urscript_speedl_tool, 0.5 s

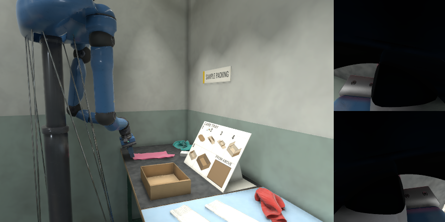R -238 429 1314, 23 97 8, 93 -24 28, 3. L -267 430 1406, 23 97 7, -93 24 -29, 3. Base. Camera 462, 0 10 100, 100 1 0

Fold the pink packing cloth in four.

speedl(in_tool([0.001, -0.012, 0.010, 0.00, 0.00, 0.00]), a=5) # right
rq_move(220) # right
speedl(in_tool([-0.001, 0.012, 0.011, 0.02, -0.01, 0.00]), a=5) # left
rq_move(221) # left
set_base([0.000, 0.000, 0.000])
